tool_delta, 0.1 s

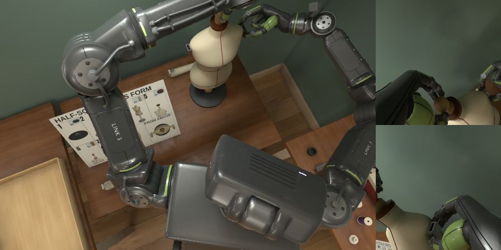R 167 699 493, -87 35 -35, -38 -1 93, 19, tips 16 28 124, 24 63 125, 7 62 125, -10 43 56, -22 42 51. L 77 568 457, 0 100 0, 24 0 -97, 29, tips 15 -24 124, 24 -68 125, 6 -69 125, -10 -40 64, -21 -39 57. Base. Camera 1109, -1 97 26, 100 1 0

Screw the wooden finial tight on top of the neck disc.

R500500499500500500485t501514496i499495498m499492497r500500500l501499501 L502501500500500451494t500497500i500503500m500503500r500500502l501500502
